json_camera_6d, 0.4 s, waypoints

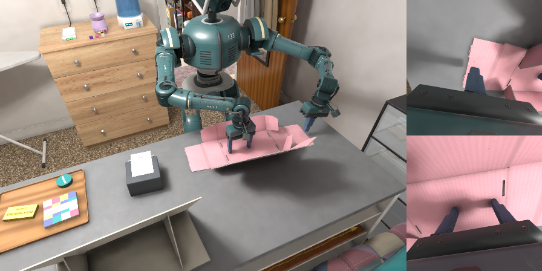R 152 51 1125, 4 75 66, -94 25 -23, 76. L 448 -32 1162, -16 78 61, -95 5 -32, 0. Base. Camera 805, -3 -75 -66
{"right": {"position": [0.152, 0.051, 1.125], "rotation": [0.337, 0.610, -0.717, -0.941, 0.248, -0.232], "gripper": 0.076}, "left": {"position": [0.448, -0.032, 1.162], "rotation": [0.281, 0.626, -0.727, -0.946, 0.054, -0.319], "gripper": 0.000}, "base": [0.000, 0.000, 0.000]}

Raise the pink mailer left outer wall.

{"right": {"position": [0.151, 0.064, 1.138], "rotation": [0.345, 0.613, -0.710, -0.938, 0.251, -0.239], "gripper": 0.076}, "left": {"position": [0.475, -0.028, 1.199], "rotation": [0.279, 0.633, -0.722, -0.960, 0.203, -0.192], "gripper": 0.000}, "base": [0.000, 0.000, 0.000]}
